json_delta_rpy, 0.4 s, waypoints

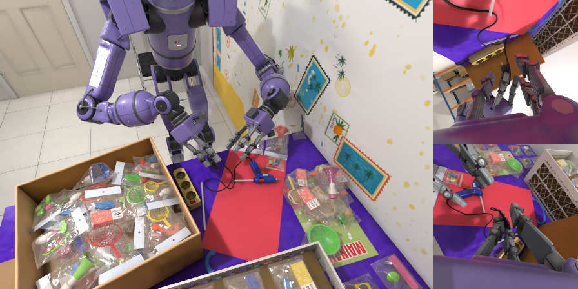R 607 -15 893, 62 43 -66, 70 -69 20, 7. L 583 84 886, 38 -82 -42, 91 27 31, 52. Camera 1124 -165 1568, -63 21 -75, 32 95 -1

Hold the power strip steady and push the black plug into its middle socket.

{"right": {"position": {"x": -0.8, "y": -30.9, "z": -9.3}, "rotation": {"roll": -6.0, "pitch": 6.8, "yaw": -14.9}, "grip": 0.00}, "left": {"position": {"x": 32.3, "y": -45.8, "z": -4.5}, "rotation": {"roll": -3.3, "pitch": 4.2, "yaw": -3.6}, "grip": 0.10}}
